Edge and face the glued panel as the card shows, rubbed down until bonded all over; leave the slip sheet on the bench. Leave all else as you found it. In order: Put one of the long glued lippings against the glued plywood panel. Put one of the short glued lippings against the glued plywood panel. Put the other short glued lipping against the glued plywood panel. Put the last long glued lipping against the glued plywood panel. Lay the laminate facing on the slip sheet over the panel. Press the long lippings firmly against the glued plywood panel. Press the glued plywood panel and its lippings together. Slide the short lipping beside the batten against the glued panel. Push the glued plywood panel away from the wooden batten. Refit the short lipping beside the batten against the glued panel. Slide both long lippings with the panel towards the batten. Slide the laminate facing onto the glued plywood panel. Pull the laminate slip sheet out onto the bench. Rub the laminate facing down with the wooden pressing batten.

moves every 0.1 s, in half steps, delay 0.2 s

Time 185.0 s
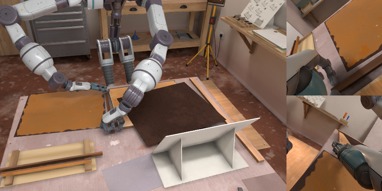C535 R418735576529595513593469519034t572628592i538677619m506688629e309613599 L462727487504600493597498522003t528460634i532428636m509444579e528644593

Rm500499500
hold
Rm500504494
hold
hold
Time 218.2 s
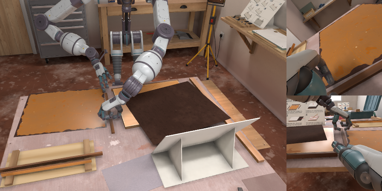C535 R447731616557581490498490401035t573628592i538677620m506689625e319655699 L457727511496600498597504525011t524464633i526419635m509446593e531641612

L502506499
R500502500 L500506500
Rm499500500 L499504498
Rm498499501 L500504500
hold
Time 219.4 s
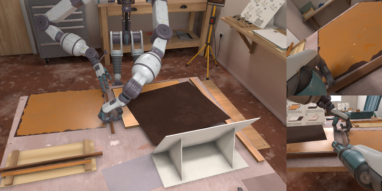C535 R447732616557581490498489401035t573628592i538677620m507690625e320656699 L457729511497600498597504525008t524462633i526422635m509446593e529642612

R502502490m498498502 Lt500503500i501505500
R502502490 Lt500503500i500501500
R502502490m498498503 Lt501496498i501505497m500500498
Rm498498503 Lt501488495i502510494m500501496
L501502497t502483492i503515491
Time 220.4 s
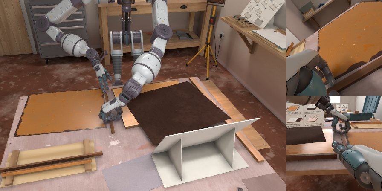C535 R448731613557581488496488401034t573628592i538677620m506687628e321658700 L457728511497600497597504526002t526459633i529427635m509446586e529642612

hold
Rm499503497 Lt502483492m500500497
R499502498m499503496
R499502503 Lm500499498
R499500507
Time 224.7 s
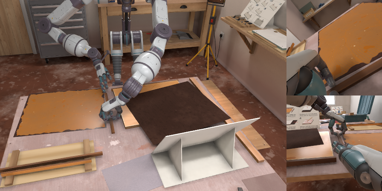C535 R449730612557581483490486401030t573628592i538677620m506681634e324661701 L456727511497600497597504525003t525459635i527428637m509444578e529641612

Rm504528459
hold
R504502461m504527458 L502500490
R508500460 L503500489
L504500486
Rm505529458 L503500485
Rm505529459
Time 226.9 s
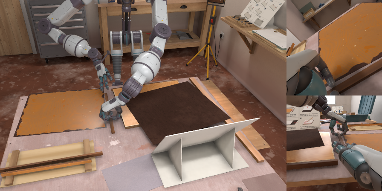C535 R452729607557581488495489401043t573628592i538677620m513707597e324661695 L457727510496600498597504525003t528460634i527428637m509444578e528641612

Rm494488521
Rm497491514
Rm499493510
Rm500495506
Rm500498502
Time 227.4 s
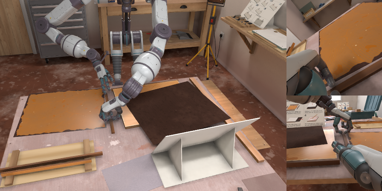C535 R451729608557581491498490401037t573628592i538677620m506693621e322658692 L457727510496600498597504525003t527460635i527428637m509444578e528641611

hold
Rm499497503 L500500500
hold
Rm499496504
Rm499497504
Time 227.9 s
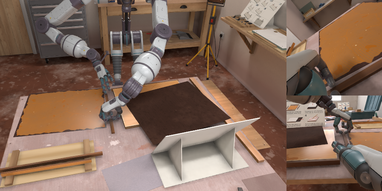C535 R451729608557581490498490401035t573628592i538677620m507691624e322658693 L457727510497600497597504525003t527460635i527428637m509444578e529641612

Rm499497504 L500500500
Rm499497504
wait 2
R500496500 Lt500486493i503513493
R498492501m498497504 Lt500496498i501504498
R496486502m498497503 Lt500501500i500499500
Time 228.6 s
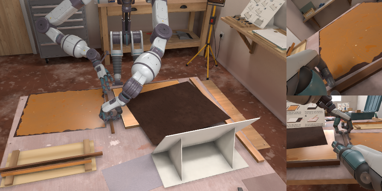C535 R451729608557581490498489401034t573628592i538677620m507689626e322658693 L457727510497600498597504525003t527460635i527428637m509444578e529641612

R496480500
R492478498500498500500m500501499 Lt500502500i499498500
R486478496498492501500m501503497
R477486487495482503500 L501496497t500504500i499496500
R468494478491472505500 L502492495t499506499i499492499m500501505
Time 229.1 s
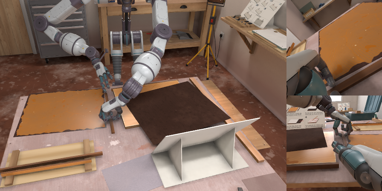C535 R449724608557581491500489401034t573628592i538677620m505689627e319653691 L456727510497600498597504525005t527461634i527427637m509444578e529641612

R460500472489466506500 L503488496t498505499m500502509
R456502469489462506500 L502484499t498502499m500501510
R462500471489464506500 L502482499t498499500m500500508
R466500475491470505500 L500484500m500500506
R470502478493474504500 L498486501
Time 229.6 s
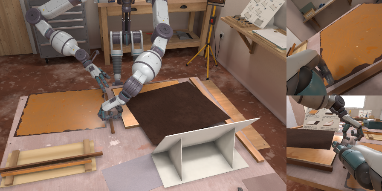C535 R439724601553585501533479408035t573628592i538677620m506689626e312637680 L457723509497600497597504525013t525466633i526419636m509446590e531640611

R474502482495478503500 L499488503
R478500484495482503500 L499490503
R482500487496484502500 L500494504
R484500486496484502500 L500492504
R484500486495484503500 L498492505
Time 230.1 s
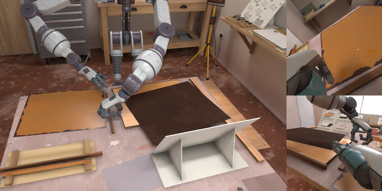C535 R433725597551586505549476416035t573628592i538677620m506689626e311625669 L457721510497600497597504525012t524465634i526419636m509446592e533639611

R482502487495484503500 L498496508
R479502486495484503500 L496496514
R479500486495482503500e505470468 L496496518
R481500485495482503500e506476472 L497496520
R480502484496478505500e506482474 L495498525500500500500
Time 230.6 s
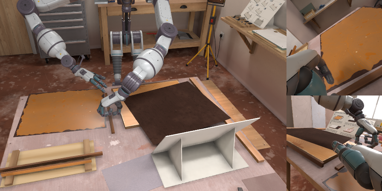C535 R427725593547588508564472428035t573628592i538677620m506689626e312617660 L456719514497600497597504525012t524465634i526419636m509446592e538639612

R469504476492470506500e510482468 L490500537
R460504472490462507500 L489500547
R456502469489460506500 L487498552e549502510
R455504467489458508500 L488498554e544498510
R456504469489458508500 L490498553e540500511
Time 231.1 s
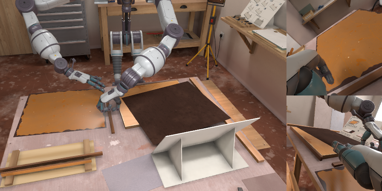C535 R418726587540591512582470451035t573628592i538677620m506689626e314613652 L453719524497600497597503525012t524465634i526419636m509446592e549641614

R460504467489458508500 L488500554
R458506468489458508500 L487500552
R460502467489460508500 L487498552
R459504470489460508500 L489498551
R464504471489462508500 L490500553e527498508
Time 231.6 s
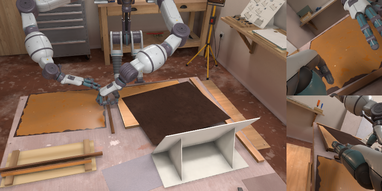C535 R404728578527595514596473494035t573628592i538677620m506689626e319612643 L450719540497600497597504525012t524465634i526419636m509446592e559641617

R473506476490468507500 L487498552e523496506
R484510483494478506500 L488498550e520498508
R496514493497488504500 L490502544
R508514498 L491502539
R511514499 L493504533
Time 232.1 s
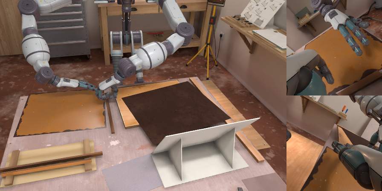C535 R399730573521597513596477516035t573628592i538677620m506689626e325614636 L447719552497600497597504525012t524465634i526419636m509446592e566641620

R509514500 L494506526
R510514502 L494506523
R512516501 L494506523
R511514499 L494506523
R509512500 L495506521
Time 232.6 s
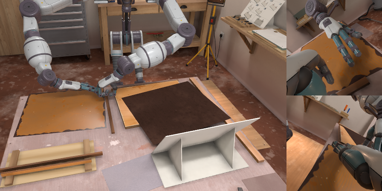C535 R402734574520597513596478516035t573628592i538677620m506689626e327616634 L445720560497600497597504525012t524465634i526419636m509446592e568643622

R504508500 L497504515
R502506499 L498502508
L499500503
hold
L500500500
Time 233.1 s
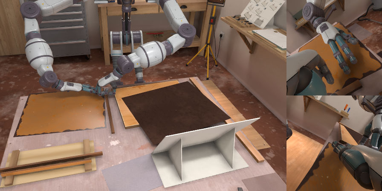C535 R403736573520597513596478516035t573628592i538677620m506689626e328618633 L444721563497600497597504525012t524465634i526419636m509446592e569644622

hold
R501500502 L500502500
L500506500
R503502501 L500510500e498498496
R505504502 L498516501
R505504502 L498518501
R505504502 L498520501
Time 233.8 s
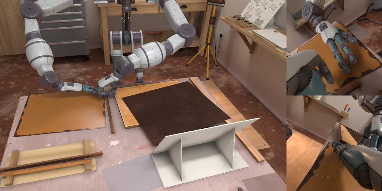C535 R404736574520597513596478516035t573628592i538677620m506689626e328618633 L444724563497600497597504525012t524465634i526419636m509446592e568644622

R505504502 L500516500
R506506503 L500512500
R506506503 L500510500
L501512502
R502502499m500500499 L503512501
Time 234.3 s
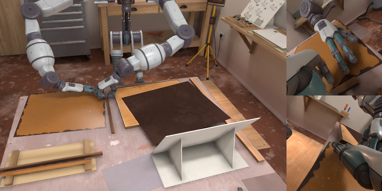C535 R405738575520597513596478516035t573628592i538677620m506689626e328619633 L444727563497600497597504525011t524464633i526419636m509446592e567646623

R502502499 L504510500t500501500
L504510500
Lt500502500
Rm500499502
hold
Lt500503501
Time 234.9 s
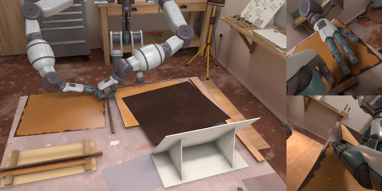C535 R405738575520597513596478516035t573628592i538677620m506690625e328619633 L443727563498600498597503525011t524463633i526419636m509446592e566646622

Rm501499501
R500500500500500500500
R502502499
R503502496
Lt500503501
Rm499500500
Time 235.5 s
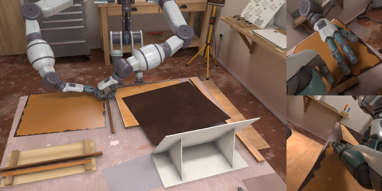C535 R405738574521597513596477516035t573628592i538677620m507689626e329619633 L443727563498600497597503525011t524464633i526419636m509446592e566646622

hold
Lt499504501i500501500
R503500501 Lt500502501i501505500
R507500501 Lt500502500
R510500502 Li501506499
R510500502 Li501506500
R510500502 Li500505500
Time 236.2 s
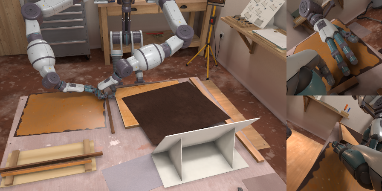C535 R407738575521597513596477516035t573628592i538677620m506690626e329619632 L443727563498600497597503525008t524464633i527424636m509446592e566646622

R510502502m499500501 Li500505500
R510502502 L505508502i501505500
R510500502 Li501505500
Rm500497503 L505508502499500503500t500501500i500501500
Rm500496504 Lt500495498i500504497m500500499
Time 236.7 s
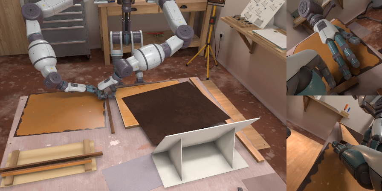C535 R409738575521597513596477516035t573628592i538677620m506689627e329619632 L443727563498600498597502525005t524464633i528432636m509446592e566646622

Rm500497502 Lt501488496i502510494m500500496
Rm500501498 Lt502484493i503515490
R503504501m500502496 Lm500500496
Rm500503496 Lt502483493i503519489m500500496
Rm500502498 Lt501483493m500500496
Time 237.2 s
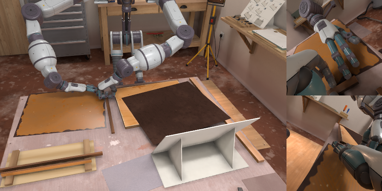C535 R409738575522597513596476516034t573628592i538677620m506688627e329620632 L444727563497600497597503525003t525462633i530431636m509446588e567646623

Rm500501500 Lm500500496
Lt502484493i503517490m500500497
Rm501502498 L503508501503500496500t501493497i502508496m500500499
Rm501503496 L504506503503500489500t501500500i501500500m500500502
L505502504503500485500t500501500i500499500
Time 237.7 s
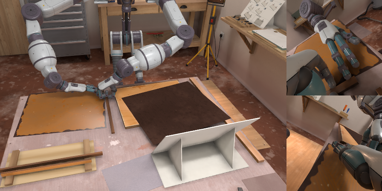C535 R409738575522597513596476515034t573628592i538677620m506688627e329620632 L444727563499600498597501525004t524462633i528431636m509446583e566646623

L506500506503498485500t500502500
L504496507505498484500i500499500
Rm500502498 L504496507505498484500t500503500i500499499
Rm500502499 L504498503503498489500t500505500i499496498m500500502
Lt500505500i498491497m500500504
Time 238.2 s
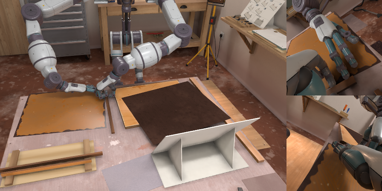C535 R409738575522597513596476515034t573628592i538677620m506689626e329620632 L445727564512599501596488526008t524464633i527426637m509446585e562642618

Rm500503497 Lt500502500i498491497m500500505
Rm500501499 Lt500499500i499495499m500500505
Rm500500499 Lt500497500i500500501
Rm500500499 Lt500497500m500500502
Rm500501498
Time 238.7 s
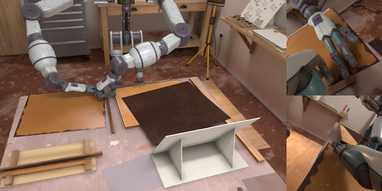C535 R409738575522597513596476515034t573628592i538677620m506688628e329620632 L445727564514599502595486527015t524467633i526417635m509446592e561641618

R505502502m500505494 L503500501
R508500502m500505494 L508500502499500498500t500499500
R513498502 L511498503501500497500
R515496503m500505493 L511498503501500497500
R518498504 L513500502501500497500
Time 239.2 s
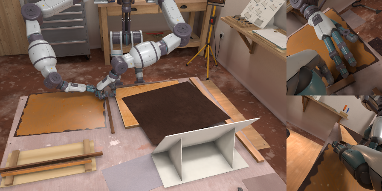C535 R409738575522597513596476515033t573628592i538677620m506687628e329620633 L446726565515599502595485527012t524465633i526419635m509446592e562641618

R518498504 L513502502
R520498503m501509490 L514502501501500497500e505490497
R522498504m501510489 L517502502i500504499
Rm501511488
R521500505m500512486 L513504500i501508498
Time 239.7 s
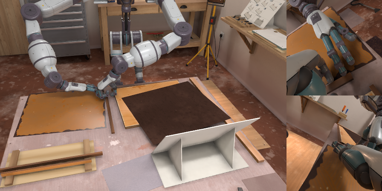C535 R410737576524596512596475514032t573628592i538677620m506684632e328619633 L448726566517599502595483526014t524465633i525413637m509446592e563639617

Rm500513485 L513504500i501509497
Rm500512485 Li501510497
Rm500513484 Li502511496
Li502512496
Rm500516480 Li502513496
R522500504m500517479 L518504500501500497500i502514495
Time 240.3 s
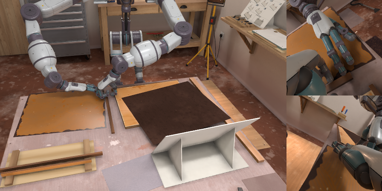C535 R410737576524596512596474514032t573628592i538677620m506684632e328620633 L448726566517599503595483526014t524465633i525413637m509446592e563639618

R527498504m500517478 L521502500i502515495
R531496506m500517477 L525502500500500496500i502516494
R535494506m500515480 L530502500i503517494
R538492507m500517476 L532502501503498496500i503519493
R540492506m500518475 L535502502503498496500i503520492
Rm500519473 Li503522490
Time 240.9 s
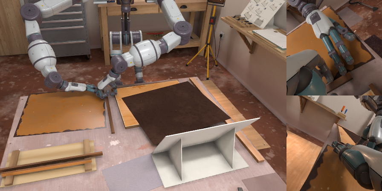C535 R410737576524596512596474513032t573628592i538677620m507684633e328619633 L448725566519598503595481525015t524465633i525412638m509446592e563638617

R536496508m499521471 L531506499i504525489
Rm499522470 L531506499i505526488
Rm499522468 Li505528487
Li505529486
Li505530485
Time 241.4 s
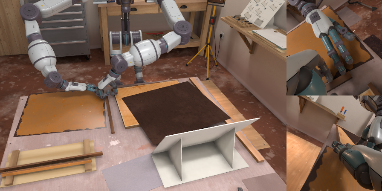C535 R411737576525596512595473513031t573628592i538677620m507682635e328620634 L449725566520598503595480525016t524465633i525410638m509446592e563638617

Rm499522467 Li506531484
Rm499521468 Li506532483
R540494506m499521469 L537504501i507532482
R542492507m499521470 L537504505501498497500
R546492510m498520470 L540506511500500496500
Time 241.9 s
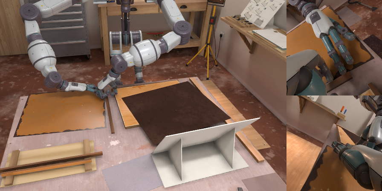C535 R410737576525596512596474513031t573628592i538677620m507683634e328619634 L449725565520598503595480526016t524465633i532411638m509446592e563637617

R546492510m499520471 L548500497
R547494507m499520471 L549502499501498497500i507532482
R548494509m500520471 L552502500
R548494509m499521470 L549502499501496497500
Rm499521471 L549502499
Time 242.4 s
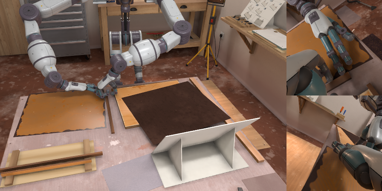C535 R411736576526596512595473513030t573628592i538677620m507680637e327620634 L448725567521598504595479524016t524465633i524410637m509446592e563637617

Rm499522469
Rm499520472
Rm499521470
Rm498519473
Rm499521473
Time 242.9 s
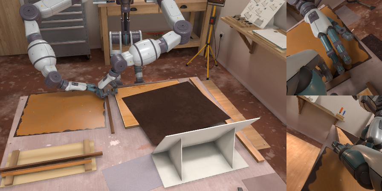C535 R412736576527596512595471513028t573628592i538677620m506677636e328620634 L449725567521598504595478524018t524465633i524407637m509446592e563637617

Rm500507492
Rm501497508
Rm501494512
hold
Rm500496506
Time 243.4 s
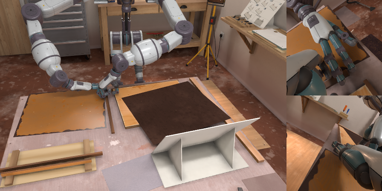C535 R417736577521597513596477516037t573628592i538677620m506694619e330619631 L451724568521598504595479524020t524465633i523401637m509446592e564637617

hold
R505498502
Rm500499501
hold
hold
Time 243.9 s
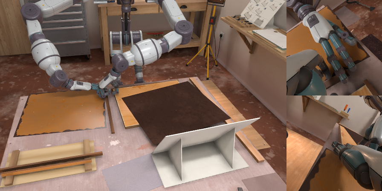C535 R417736577521597513596477516035t573628592i538677620m506690625e330618631 L451724567521598504595479524020t524465633i523401637m509446592e564637617

hold
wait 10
R509498500 L539506493
R512498501 L542506494
R513498502 L544506493
R513496502 L545504494
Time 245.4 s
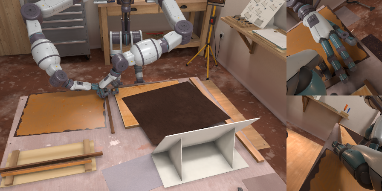C535 R417736577521597513596477516035t573628592i538677620m506689625e330619631 L451724568521598504595479524021t524465633i523401637m509446592e564637617

R511496503
hold
hold
hold
hold
hold
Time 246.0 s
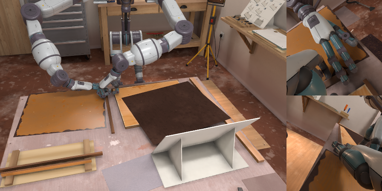C535 R418736578521597513596477516035t573628592i538677620m506689625e330619631 L451724568521598504595479524021t524465633i523400638m509446592e565637617

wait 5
R510496502
hold
R510496502
hold
hold
R504498500
hold
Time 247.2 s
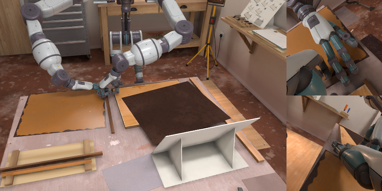C535 R419736578521597513596477516035t573628592i538677620m506689625e330618630 L451724568521598504595479524021t524465633i523400638m509446592e565637617

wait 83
R504494500499500498500 L538506491
R503490501500500496500 L534508491499494498500
R498486501502500492500 L524508490498494501500
R492482498503502489500 L517508489496494502500
R473478492502504490500 L510508488496494502500
R453476489500508496500e478486523 L505508488497496504500i507536482
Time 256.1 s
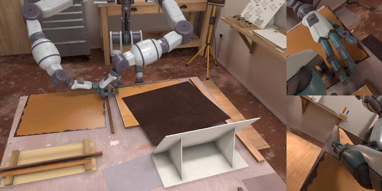C535 R418733578526596513595472516035t573628592i538677620m506689625e329619632 L450725567519598504595480524018t524465633i524405637m509446592e563638617

R432474484499512498500e474478528 L502504490498496505500
R418474482501514502500 L500500491498496505500
R411476482500514504500 L497494495
R409476483500514504500 L498488496497498504500i500507496
R406476480500516504500 L493482499i497485509
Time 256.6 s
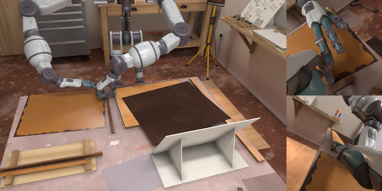C535 R401727573530595511595470506035t573628592i538677620m506689625e322614640 L446726565516599503595484526002t524464633i530437624m509446592e561640618

R405478478500516504500 L493478499499500503500i496481511e506486494
R412478479500514504500 L491472496i497485507
R420480482500512504500 L491468487499502503500i498491505
R443484487499510503500 L480460475499506507500i499495504
R464490492499506503500 L466454462499510512500
